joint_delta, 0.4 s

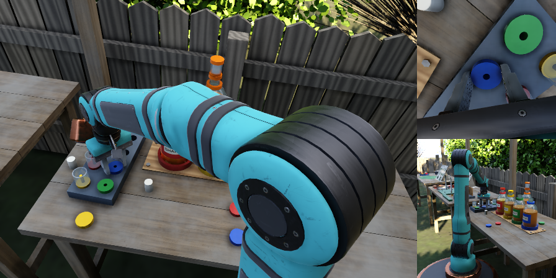R joints -31 1 118 0 61 -1, 541 292 44, 0 0 -100, -53 85 1, 42. Camera -23 169 691, 70 -19 -69, -18 -98 9

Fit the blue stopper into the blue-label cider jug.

R505478470500553495488
